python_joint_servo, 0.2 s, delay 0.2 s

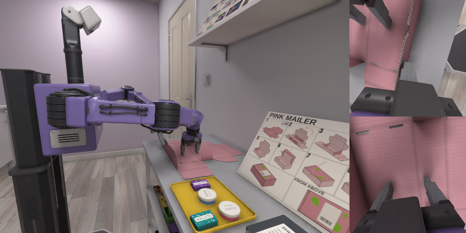R joints 87 19 81 73 -58 -79 -16, 571 -12 18, 0 27 -96, 100 -1 0, 75. L joints 102 49 68 124 -83 -68 4, 448 93 52, 24 -24 -94, -97 1 -25, 0. Torso joints 645. Base. Camera 212 -817 362, 32 93 -16, 95 -32 0
right.servo_j([1.510, 0.336, 1.416, 1.268, -1.011, -1.385, -0.277])
right.gripper.move(0.075)
left.servo_j([1.778, 0.847, 1.192, 2.158, -1.442, -1.187, 0.075])
left.gripper.move(0.000)
torso.move(0.645)
base.move(0.000, 0.000, 0.000)

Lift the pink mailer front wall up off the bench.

right.servo_j([1.495, 0.330, 1.412, 1.257, -1.019, -1.377, -0.294])
right.gripper.move(0.076)
left.servo_j([1.830, 1.045, 1.088, 2.383, -1.542, -1.277, 0.159])
